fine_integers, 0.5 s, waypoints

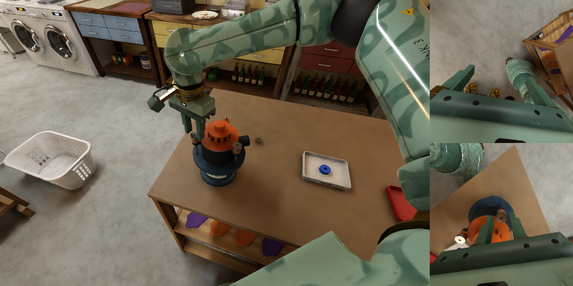R 480 -121 212, 0 0 -100, 87 50 0, 34. L 404 402 357, 0 0 -100, 0 -100 0, 110. Base. Head -23 48. Camera 122 -31 573, 61 -26 -74, -39 -92 0
47963,-12141,21207,-15724,-27163,58,3445,40416,40173,35746,31399,13,-60,11000,0,0,0,-4004,8398

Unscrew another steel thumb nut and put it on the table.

47926,-12143,20306,-15844,-27088,45,3445,40383,40183,35760,31398,12,-56,11000,-5,-6,1,-3997,8396
